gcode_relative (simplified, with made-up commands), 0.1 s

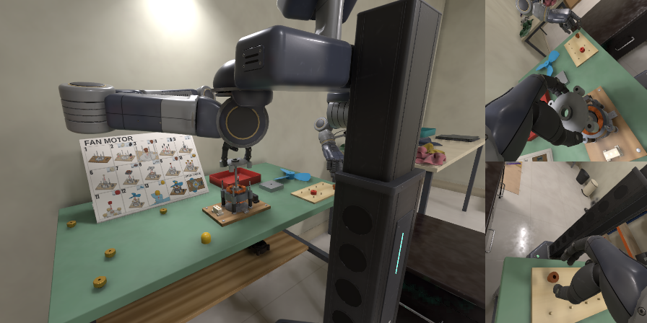R 192 -369 67, -3 2 -100, -86 50 3, 45, tips 15 17 124, 24 77 126, 7 77 126, -10 41 66, -22 39 59. L 316 63 187, 1 0 -100, 0 100 0, 74, tips 15 -1 124, 24 -89 125, 6 -91 125, -10 -42 56, -22 -42 51. Base. Camera -312 503 388, 78 -58 -26, -60 -80 -2

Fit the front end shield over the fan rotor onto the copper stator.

T1 G91 G1 X0.0 Y0.0 Z0.0 A0.0 B0.0 C0.0 S44.7
T2 G91 G1 X-0.8 Y-0.1 Z-3.4 A-0.1 B-0.2 C1.5 S58.6
